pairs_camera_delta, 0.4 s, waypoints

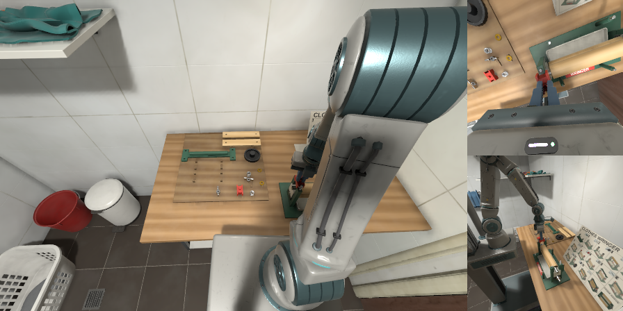R 252 85 697, -1 62 79, 97 20 -15, 9. Base. Camera 1566, 0 -62 -78

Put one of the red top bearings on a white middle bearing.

position x=+0 y=+12 z=+16 rotation rx=-0.1 ry=-0.1 rz=-0.5 grip=-9 | base forward=+0 left=+0 turn_left=+0.0
